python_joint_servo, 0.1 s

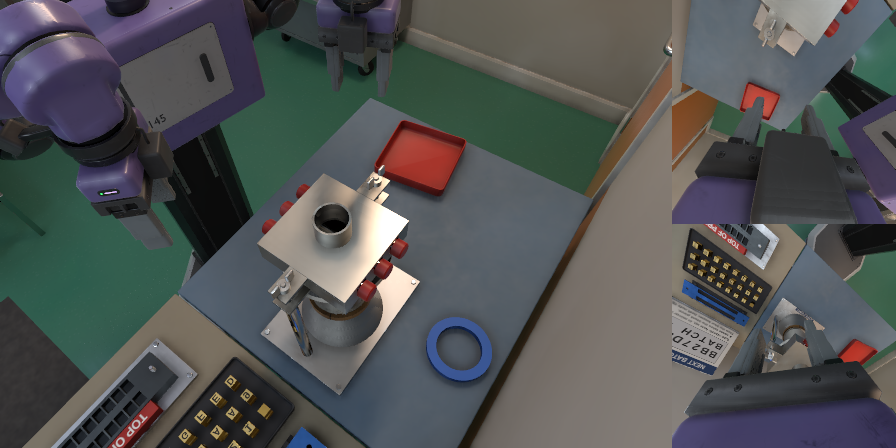R joints 148 38 62 98 -6 -119 33, 434 -160 406, 0 0 -100, -85 52 0, 56. L joints 159 35 49 101 -2 -111 27, 422 167 405, 0 0 -100, -81 -58 0, 55. Torso joints 741. Base. Camera 805 -171 823, -45 31 -84, 65 76 -6
right.servo_j([2.582, 0.660, 1.076, 1.709, -0.098, -2.074, 0.574])
right.gripper.move(0.056)
left.servo_j([2.784, 0.609, 0.847, 1.767, -0.041, -1.929, 0.470])
left.gripper.move(0.055)
torso.move(0.741)
base.move(0.000, 0.000, 0.000)

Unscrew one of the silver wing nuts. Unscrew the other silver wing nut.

right.servo_j([2.445, 0.545, 1.157, 1.525, -0.131, -2.110, 0.348])
right.gripper.move(0.052)
left.servo_j([2.665, 0.558, 0.927, 1.657, -0.071, -1.957, 0.390])
left.gripper.move(0.052)
